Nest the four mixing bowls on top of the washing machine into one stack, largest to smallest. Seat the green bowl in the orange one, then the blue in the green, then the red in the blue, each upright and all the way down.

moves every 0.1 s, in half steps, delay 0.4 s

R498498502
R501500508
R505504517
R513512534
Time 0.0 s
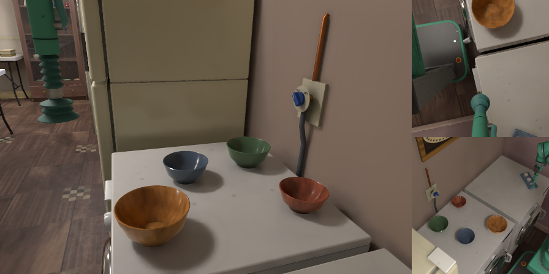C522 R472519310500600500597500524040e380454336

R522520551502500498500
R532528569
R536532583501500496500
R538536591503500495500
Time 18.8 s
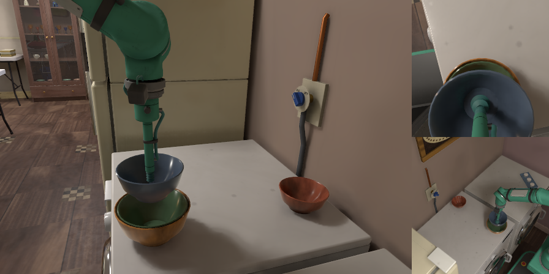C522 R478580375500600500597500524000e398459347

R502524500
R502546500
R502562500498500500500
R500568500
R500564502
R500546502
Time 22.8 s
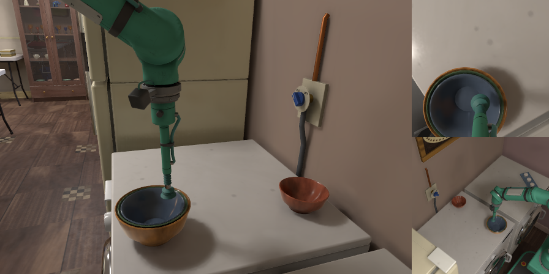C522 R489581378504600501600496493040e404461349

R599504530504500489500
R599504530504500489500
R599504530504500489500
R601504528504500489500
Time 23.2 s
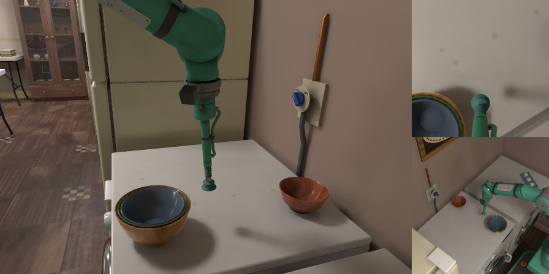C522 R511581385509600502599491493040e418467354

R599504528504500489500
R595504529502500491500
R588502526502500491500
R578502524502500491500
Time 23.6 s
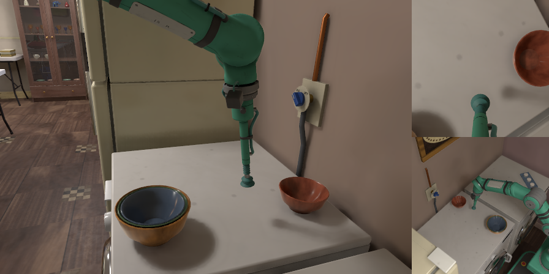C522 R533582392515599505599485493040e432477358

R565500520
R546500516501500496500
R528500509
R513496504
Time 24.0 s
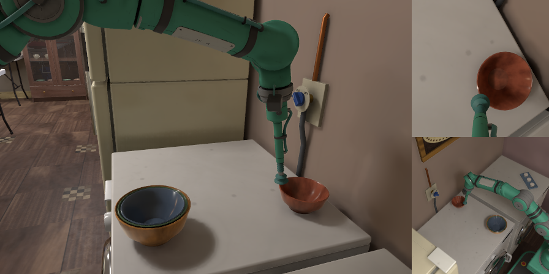C522 R553584398520598507598481493040e446492363

hold
hold
hold
hold
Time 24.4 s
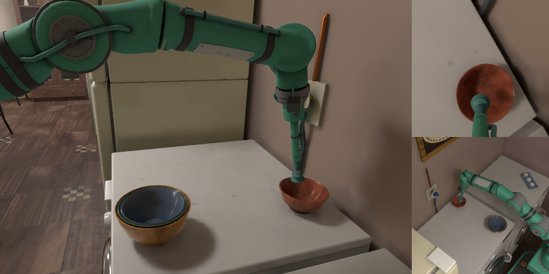C522 R563584401521597507597479493040e454504365

hold
R498496498
R496494499
hold
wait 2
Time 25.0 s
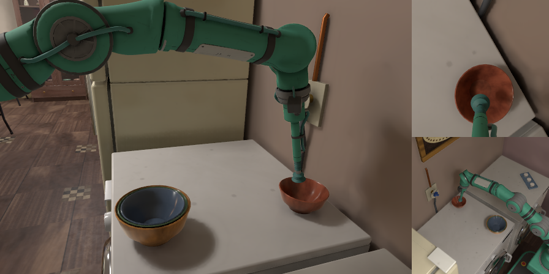C522 R563584401522597507597479492040e455504365

R500508500
R502520500
R506542501
R511558504
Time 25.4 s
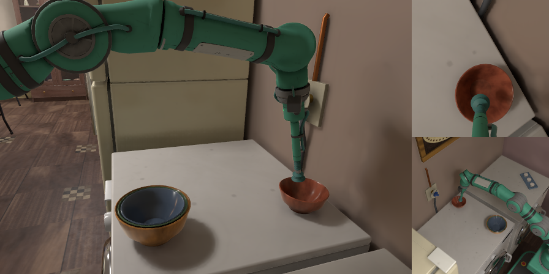C522 R562584401522597507597479492040e454504365

R513566506
R511560506
R509544502
R506528501500500500460
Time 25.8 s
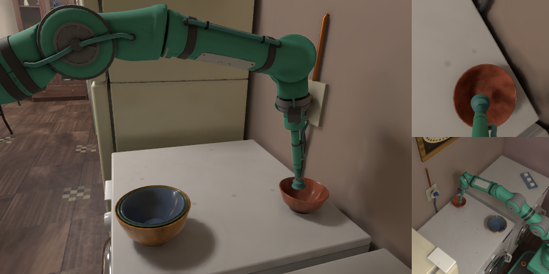C522 R564591401522597507597479492040e455506365

R504518501
R502516502
R500510502
R498506500
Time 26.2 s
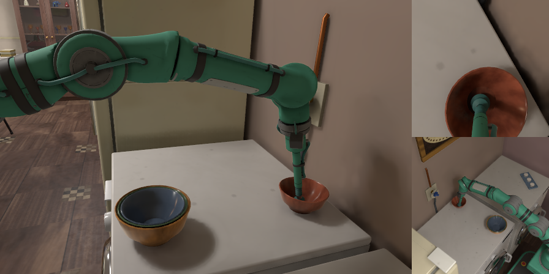C522 R566603402522597507597479492040e459514367

R498504500
hold
hold
R502492502
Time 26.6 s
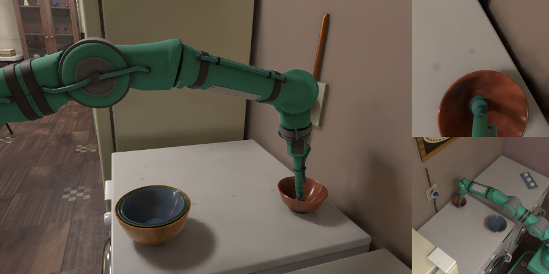C522 R567606402521597507598479493000e460517367

R500478502
R498452500
R491430498
R474416493
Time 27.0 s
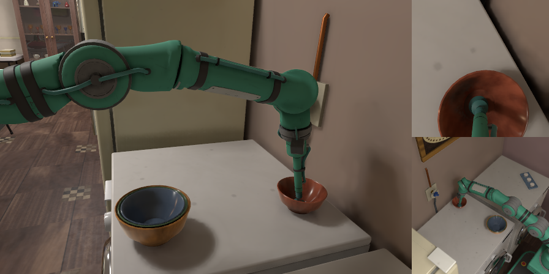C522 R567606402521598507598480493000e461518367

R455416488
R442430485
R433452482498500502500
R427466481
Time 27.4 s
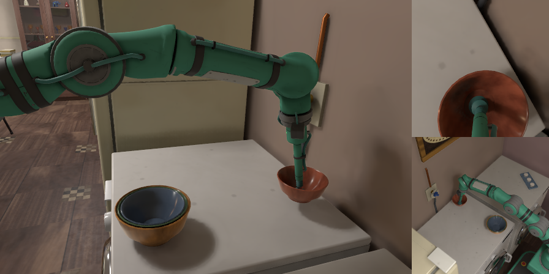C522 R565595402521597507598479492000e459513366

R423474480499500504500
R416484477
R412490474
R405494473498500502500
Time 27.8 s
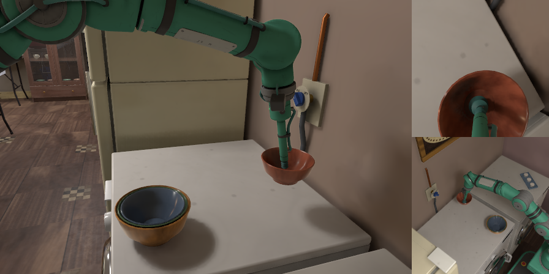C522 R552582397521597507598479492000e447494363

R401496474
R401498472499500504500
R401498472499500504500
R401498472499500504500
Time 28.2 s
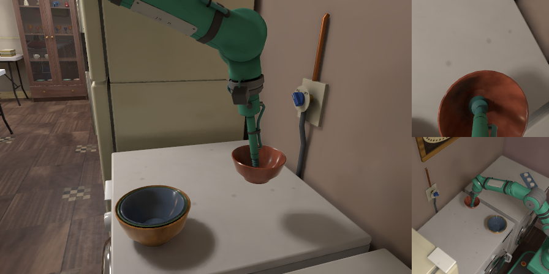C522 R533579392520598507598480493000e433478358

R401498472
R401498472498500502500
R403498474498500502500
R412498476
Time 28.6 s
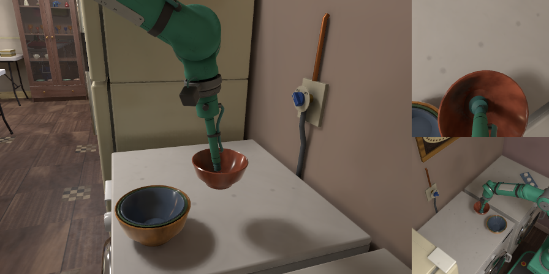C522 R511579385518598506598482493000e416467353

R427498479498500502500
R449498487
R468500494
R485500499
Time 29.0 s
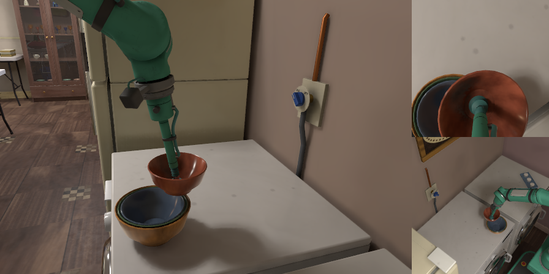C522 R490579378517598506598483493000e398460347

hold
R502496502500500500500
hold
R500500500
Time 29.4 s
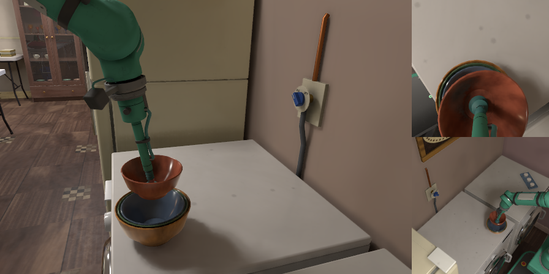C522 R479579375516599505598484493000e388457343

R500508500
R502520500
R504540501499500496500
R504560501499500494500
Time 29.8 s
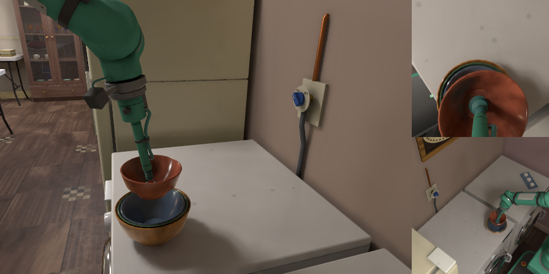C522 R479579375516599505599485493000e388457343

R502566500
R500560500
R500544502
R500528502
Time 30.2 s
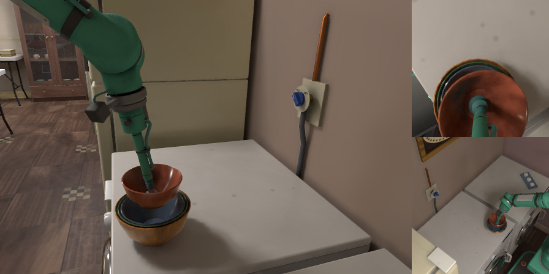C522 R480586375517598505598484493000e390458344

R500518500500500498500
R500512500
hold
hold
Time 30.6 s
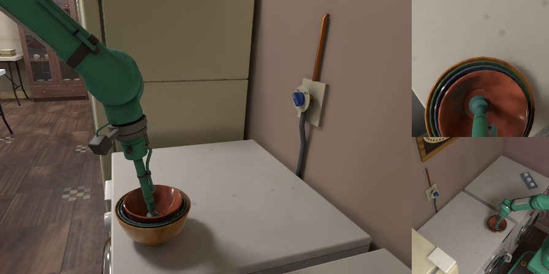C522 R480598375517598504598483493000e396461347

R500500500500504500500
R500494500500510500500
R500492502500520498500
R502492502500530498500
R502498500500534498500
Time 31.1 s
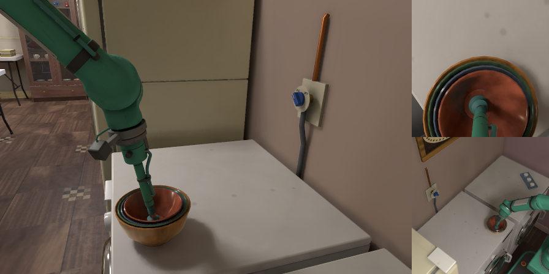C522 R480599375518598505598482493000e397462347

R502504500500532500500
R500508502500520500500
R500508502500508498500
hold
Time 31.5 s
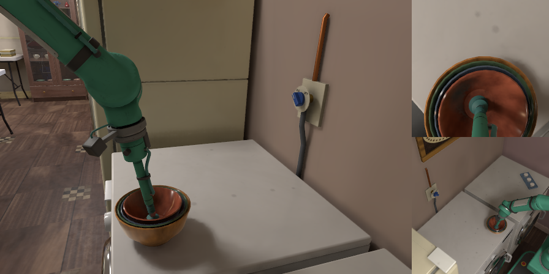C522 R480599375518598502596482479000e397462347

hold
R500502500500502502530
R500500500
R500498500
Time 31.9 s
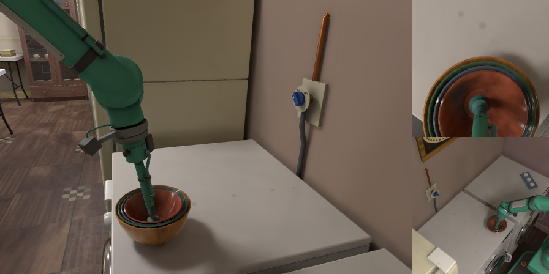C522 R480600375519598499591482463000e398462348

R500496500
R500492500
R500486500
R498472500
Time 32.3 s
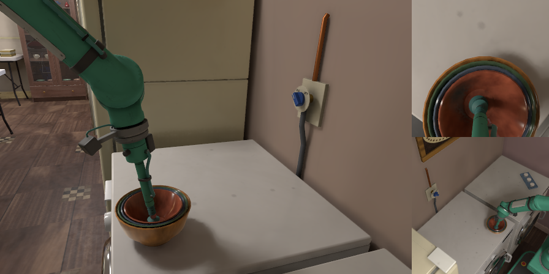C522 R480600375518598499591483462000e398462348

R494456499
R487432498
R481412496
R468404492
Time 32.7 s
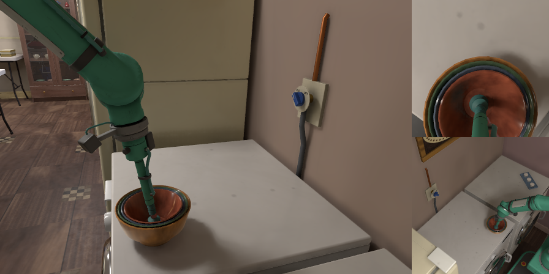C522 R480598374518598499591483463040e397462348

R457406488
R453418487
R453434487
R464456491
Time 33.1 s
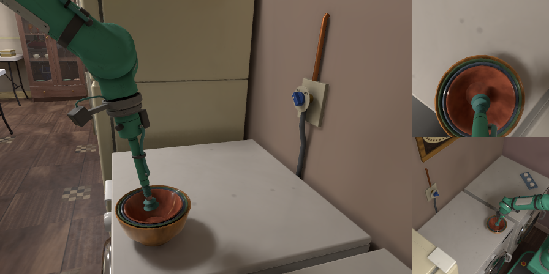C522 R477585374519598499591482463040e387458344

R477474494
hold
R498496500
hold
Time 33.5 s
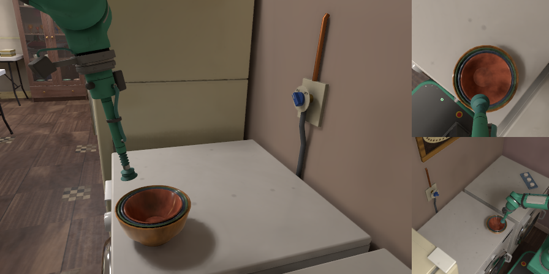C522 R468567371519598499591482463040e371456337

hold
hold
hold
R502500502
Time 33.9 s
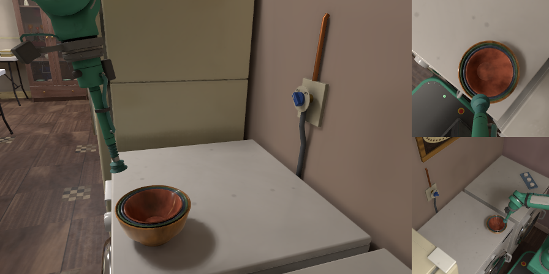C522 R465563370518598499591483463040e367455336

hold
hold
hold
hold
hold
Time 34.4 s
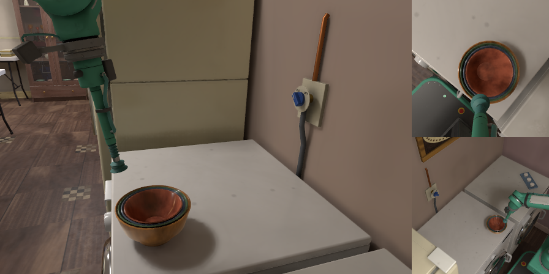C522 R465564370518598499591483463040e367455336

hold
hold
hold
hold
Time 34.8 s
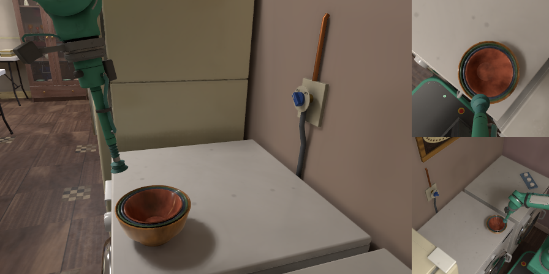C522 R465564370518598499591483463040e368455336

hold
hold
hold
hold
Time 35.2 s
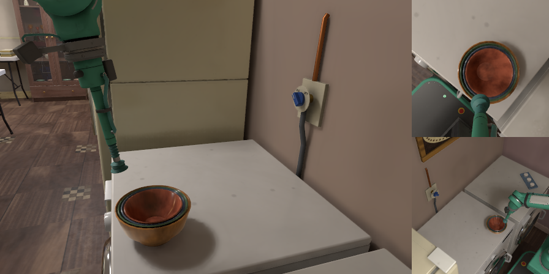C522 R465564370518598499591483463040e368455336

done
